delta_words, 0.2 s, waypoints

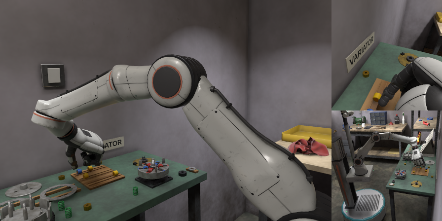R -328 315 862, -31 89 32, 74 1 68, 8, tips 30 45 177, 30 88 178, 9 62 105, -14 56 94, -30 54 88. Camera 370, 0 14 99, 100 3 0

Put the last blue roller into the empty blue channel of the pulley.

R left 9 down 20 away 12 tipaway 0 close 1t500500500i500500500m500499501r499500501l500501501
